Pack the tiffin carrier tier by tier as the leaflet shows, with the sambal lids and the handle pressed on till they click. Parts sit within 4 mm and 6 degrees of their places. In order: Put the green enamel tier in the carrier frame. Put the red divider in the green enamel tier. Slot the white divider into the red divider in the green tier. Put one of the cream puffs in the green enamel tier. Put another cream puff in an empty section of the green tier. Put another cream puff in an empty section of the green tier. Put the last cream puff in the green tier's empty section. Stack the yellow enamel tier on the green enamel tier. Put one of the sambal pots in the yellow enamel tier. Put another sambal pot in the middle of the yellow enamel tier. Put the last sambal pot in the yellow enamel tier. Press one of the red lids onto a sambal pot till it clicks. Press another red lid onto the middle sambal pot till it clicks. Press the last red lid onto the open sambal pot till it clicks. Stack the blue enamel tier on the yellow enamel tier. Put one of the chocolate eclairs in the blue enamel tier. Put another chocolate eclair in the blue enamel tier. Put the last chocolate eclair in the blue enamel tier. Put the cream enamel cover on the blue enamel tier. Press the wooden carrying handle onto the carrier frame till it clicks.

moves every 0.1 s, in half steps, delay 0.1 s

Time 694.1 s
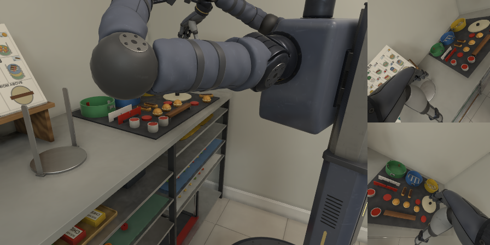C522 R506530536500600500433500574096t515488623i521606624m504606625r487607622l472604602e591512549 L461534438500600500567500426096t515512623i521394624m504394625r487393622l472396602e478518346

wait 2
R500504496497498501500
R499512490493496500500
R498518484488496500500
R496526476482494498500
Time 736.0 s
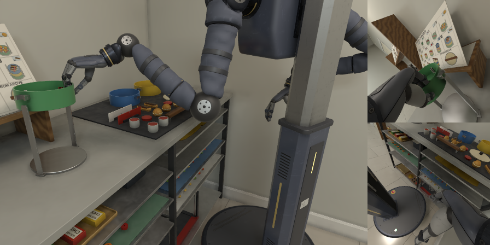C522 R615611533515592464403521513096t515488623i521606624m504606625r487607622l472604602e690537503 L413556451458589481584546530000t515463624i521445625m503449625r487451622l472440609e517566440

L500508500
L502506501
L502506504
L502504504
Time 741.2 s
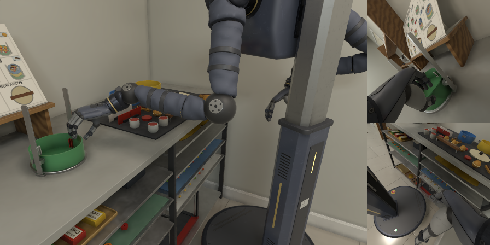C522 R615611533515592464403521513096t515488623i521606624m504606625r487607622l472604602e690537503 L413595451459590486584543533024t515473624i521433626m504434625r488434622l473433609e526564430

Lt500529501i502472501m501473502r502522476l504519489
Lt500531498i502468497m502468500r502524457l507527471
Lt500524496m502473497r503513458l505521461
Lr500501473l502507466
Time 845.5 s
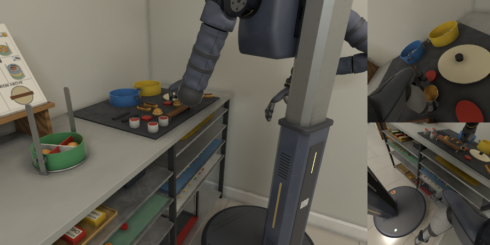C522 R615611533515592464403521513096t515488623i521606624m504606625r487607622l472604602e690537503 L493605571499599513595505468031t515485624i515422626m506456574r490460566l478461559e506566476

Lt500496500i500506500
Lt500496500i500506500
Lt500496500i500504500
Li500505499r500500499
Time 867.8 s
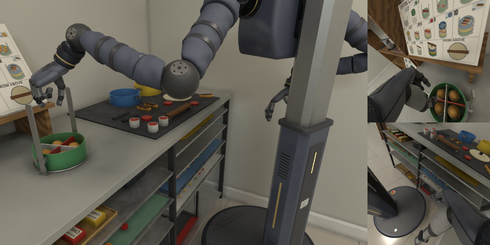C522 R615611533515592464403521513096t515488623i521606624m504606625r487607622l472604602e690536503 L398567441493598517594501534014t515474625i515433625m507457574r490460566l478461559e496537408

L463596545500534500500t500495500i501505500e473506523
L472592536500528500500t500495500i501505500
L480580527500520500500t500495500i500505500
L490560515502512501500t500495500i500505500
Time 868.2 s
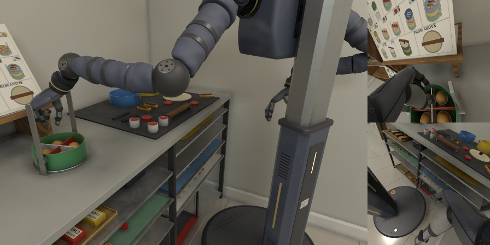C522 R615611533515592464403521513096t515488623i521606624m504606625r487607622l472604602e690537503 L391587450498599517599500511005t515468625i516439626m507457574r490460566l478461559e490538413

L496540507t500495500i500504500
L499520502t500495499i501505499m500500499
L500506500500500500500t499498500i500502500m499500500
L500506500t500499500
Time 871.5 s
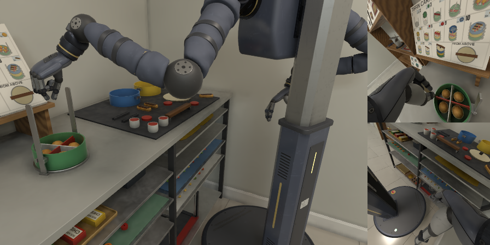C522 R615611533515592464403521513096t515488623i521606624m504606625r487607622l472604602e690537503 L404553433486598515585504553000t515462625i516444626m506457574r490460566l478461559e500537405

L505488492
L502496497498498499500
hold
hold
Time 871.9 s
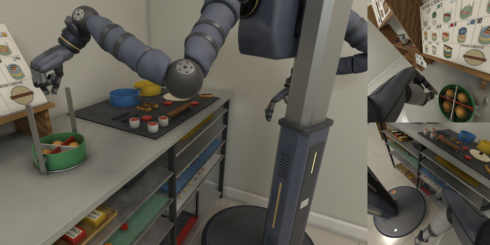C522 R615611533515592464403521513096t515488623i521606624m504606625r487607622l472604602e690537503 L405551431486598514583504556000t515462625i516444626m506457574r490460566l478461559e500536405

hold
Lt500502500i500497501m500500501
Lt499512502i499485503m500500510r500500502l501500501
Lt500526502i499470502m499487533r500500523l502504513
Lt500537500i504464499m498458546r498477550l499491538
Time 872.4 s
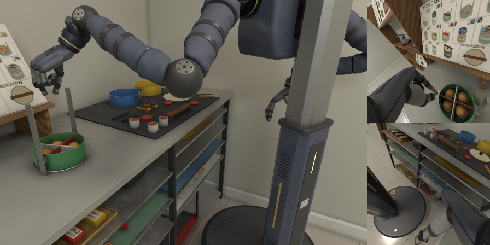C522 R615611533515592464403521513096t515488623i521606624m504606625r487607622l472604602e690537503 L405551431486598514583504556017t515474627i515428629m505456589r490462573l479462563e500536405

Lt501531498i504472497m499446537r496447551l495458546
Lt500522497i504482497m500459516r498436528l492433525
Lt500513497i503489497m500481502l493447503
Lt500508498m500488499l499479495
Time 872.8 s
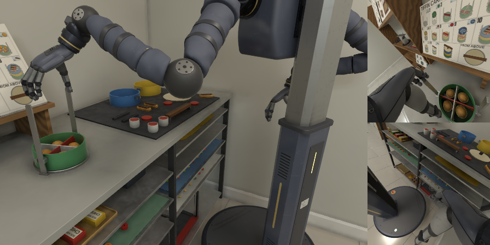C522 R615611533515592464403521513096t515488623i521606624m504606625r487607622l472604602e690537503 L405551431486598514583504556093t515508624i520397625m504402626r487399623l472402606e500536405

Lr500494499l500494497
Lt500497501i500499500m500501500r500500499l501499500
L505502510500502500500t500489501i500507500m500512500r500510500l500506503
L511506526500506500500t500489501i500509500m500512500r500511500l500509504e507500497
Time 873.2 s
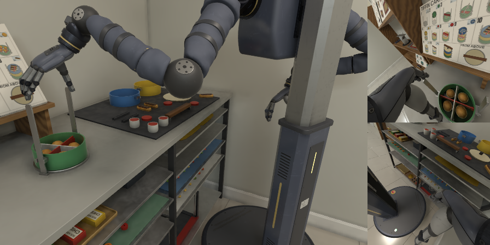C522 R615611533515592464403521513096t515488623i521606624m504606625r487607622l472604602e690537503 L406551432486598514583504556091t515507625i521400626m504401625r487398622l472400605e500536405

L523510548499512502500t500489500i500510500m500512500r500512500l500510504e509500497
L533514567496516502500t500490500i500509500m500512500r500511500l500512502
L541518581495520504500t500489500i500510500m500512500r500511500l500512501
L546520591496522502500t500489500i500509500m500512500r500512500l500509499
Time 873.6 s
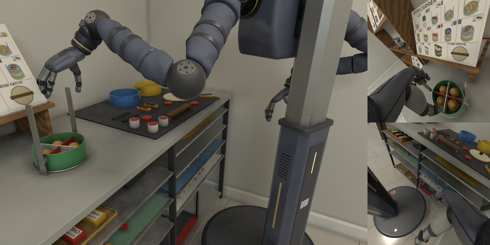C522 R615611533515592464403521513096t515488623i521606624m504606625r487607622l472604602e690537503 L412554445486598513589507546062t515492625i521414626m504417625r487414622l473418610e502538405

L548520595496524502500t500490500i500510500m500512500r500512500l500509499
L549520598495524504500t500491500i500511500m500512500r500512500l500509500e494502506
L547522600495524504500t500490500i500513500m500505500r500510500l500505500e487498506
L546522599496524502500t500491500i500507500m500504500l500504500e478500512
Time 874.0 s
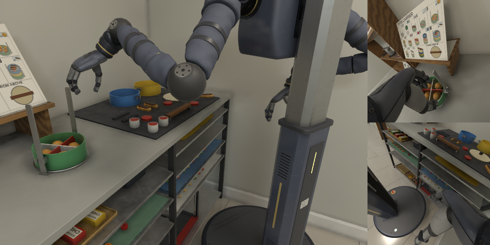C522 R615611533515592464403521513096t515488623i521606624m504606625r487607622l472604602e690537503 L422558466485598511595511530036t515480625i521428626m504431625r487429622l473428609e501539406

L544520598498524503500t500496500i500505500e474504519
L543520599498524503500t500499499i500502499m500501499r500501500l500501500e466504523
L542522601497524505500t500498500m500501500e460504529
L540520600497526505500
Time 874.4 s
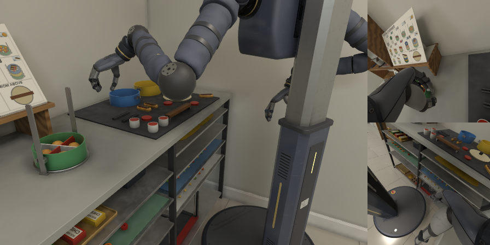C522 R615611533515592464403521513096t515488623i521606624m504606625r487607622l472604602e690537503 L432563487484598511598515512028t515475624i521433625m504432625r487432622l472430609e493539412

L537520600498526503500
L536522602498524503500
L536522602498524506500
L536522602498524506500
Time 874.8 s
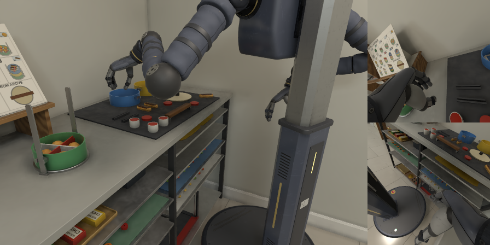C522 R615611533515592464403521513096t515488623i521606624m504606625r487607622l472604602e690537503 L439568509482598512598519494026t515474625i521433625m504433625r487432622l472430609e485543423

L534522603500524504500
L531520603500524504500
L531522603500524504500e492528576
L531522603500524504500
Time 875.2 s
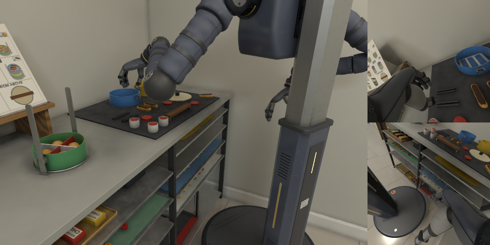C522 R615611533515592464403521513096t515488623i521606624m504606625r487607622l472604602e690537503 L446572531480597514595522477026t515474625i521433625m504433625r487432622l472430609e482550440

L528522604500524504500
L527522606501526506500
L525522604501524506500
L524520603500524507500
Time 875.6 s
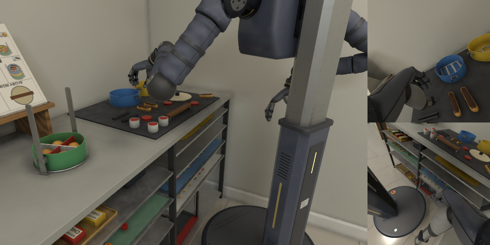C522 R615611533515592464403521513096t515488623i521606624m504606625r487607622l472604602e690537503 L452577554479596516588526460026t515474625i521433625m504433625r487432622l472430609e483555457

L521520604501524506500
L518522605501524506500e504502572
L518524605501524506500e504498572
L516522604503522507500e507496574
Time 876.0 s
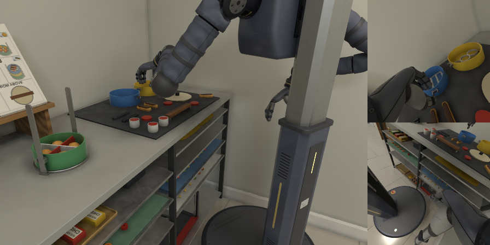C522 R615611533515592464403521513096t515488623i521606624m504606625r487607622l472604602e690537503 L456581577478595520578530445026t515474625i521433625m504433625r487432622l472430609e484556473

L515522605504522505500
L513522606504524505500
L511522605502524504500
L512522603502522504500
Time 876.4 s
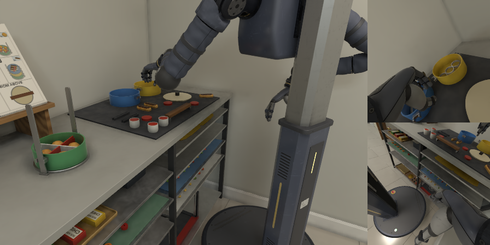C522 R615611533515592464403521513096t515488623i521606624m504606625r487607622l472604602e690537503 L459586600478594525566533433026t515474625i521433625m504433625r487432622l472430609e487553490

L511520593504520505500
L510518580504518505500
L506514561503514502500
L503510540502508501500
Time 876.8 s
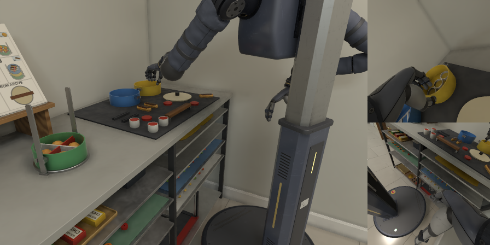C522 R615611533515592464403521513096t515488623i521606624m504606625r487607622l472604602e690537503 L461589618478593529555537425026t515474625i521433625m504433625r487432622l472430609e490548505

L501508520502504501500
hold
L498502499501500498500
hold
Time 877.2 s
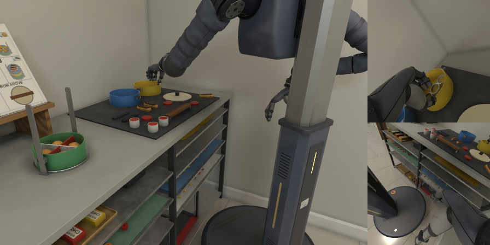C522 R615611533515592464403521513096t515488623i521606624m504606625r487607622l472604602e690537503 L462590621478593530554537424026t515474625i521433625m504433625r487432622l472430609e491547507

hold
hold
L501514498
L501530498500498500500
L501546498
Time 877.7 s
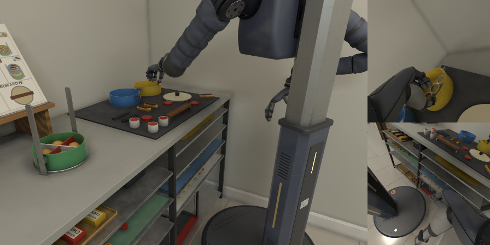C522 R615611533515592464403521513096t515488623i521606624m504606625r487607622l472604602e690537503 L461592620478593530554537425026t515474625i521433625m504433625r487432622l472430609e493548507

L502550501
L500542500
L500528500
L501514498
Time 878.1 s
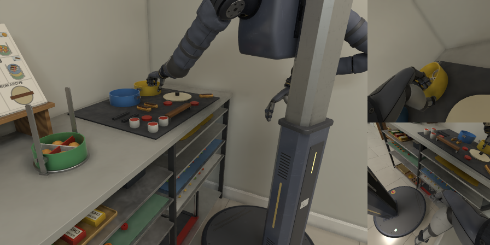C522 R615611533515592464403521513096t515488623i521606624m504606625r487607622l472604602e690537503 L462601621478593530555537425026t515474625i521433625m504433625r487432622l472430609e496548510

hold
hold
Lt500495500i500503501m500505500r500505500l500504500
Lt500494500r500506500l500505500
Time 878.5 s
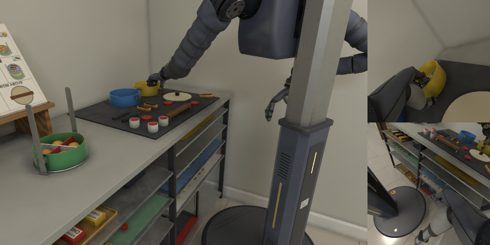C522 R615611533515592464403521513096t515488623i521606624m504606625r487607622l472604602e690537503 L462602620478593530555537425024t515473625i521434625m504434626r487433622l472431609e496548510

Lt500494500i500505500m500505500r500506500l500505500
Lt500494500i500507500m500505500r500506500l500505500
Lt499494500i500507500m500505500r500506500l500505500
Lt499494500i500507500m500506500r500506500l501500500
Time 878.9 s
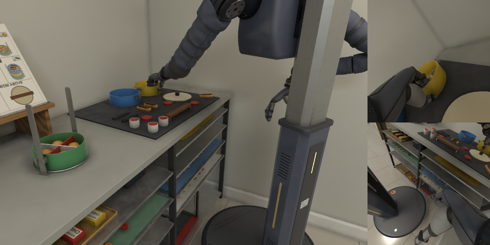C522 R615611533515592464403521513096t515488623i521606624m504606625r487607622l472604602e690537503 L462602620478593530555537425008t515465625i521441626m504441626r487441622l472437609e496548510

Lt500494499i500507499m500506499r500506500l500499500
Lt500499499i500502499m500506499r500506500
Lt500494498i500505498m500501499r500506499
Lt501487496i500507497m500501499r500503499l500501500
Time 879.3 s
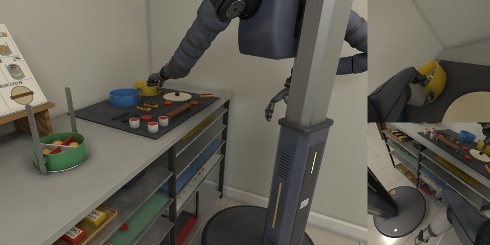C522 R615611533515592464403521513096t515488623i521606624m504606625r487607622l472604602e690537503 L462602620478593530555537425002t515463625i521444626m504447625r487448622l472437609e496548510

L500500500t502480493i499510497m500502499r501503498
Lt501483494i499508497m500501499
L500498500t501485495m500501499l500501500
L499484502i500509497e491494496
L499468502r500503499e484494492
L500452500t501484494m500502499e480496490
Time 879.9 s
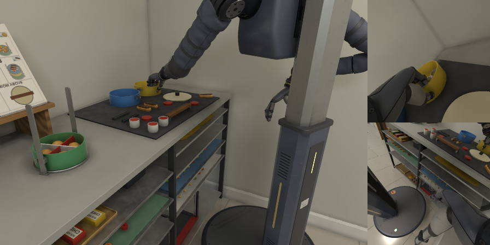C522 R615611533515592464403521513096t515488623i521606624m504606625r487607622l472604602e690537503 L462602620478593530555537425001t515461625i521444626m504447624r488447622l472438609e495548509

L501448498t501482493i499510496l500501500
L501452498t501480493i499511496m500503499r501504498
L500466500t501480492i499512496l501502500
L500482500
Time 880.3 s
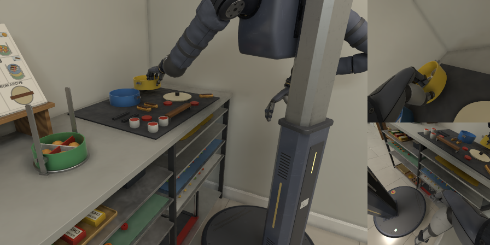C522 R615611533515592464403521513096t515488623i521606624m504606625r487607622l472604602e690537503 L462591620479593530555537425000t516461625i521444626m504447624r487447622l472438609e491547507

hold
hold
hold
L500482500
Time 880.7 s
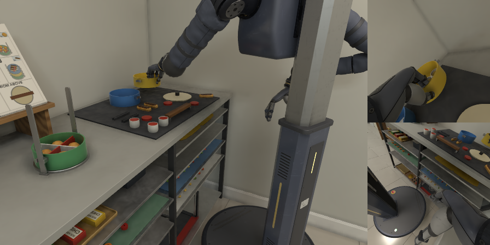C522 R615611533515592464403521513096t515488623i521606624m504606625r487607622l472604602e690537503 L462590620479593530555537425000t516461625i522444626m504448624r488447622l473439610e491547507

L500464500
L500444500
L501430498
L500410496r500503499l499501500
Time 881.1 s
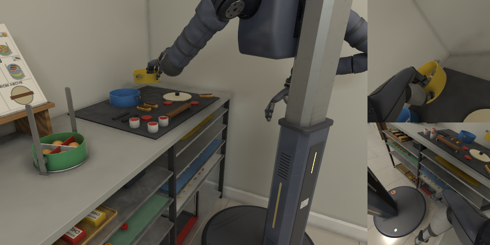C522 R615611533515592464403521513096t515488623i521606624m504606625r487607622l472604602e690537503 L462580620479593530555537425000t516461625i522445626m504448624r488448622l473439610e488545506

L496400488501498503500e468478494
L495394475
L492394461
L486404444r501504498l500502499
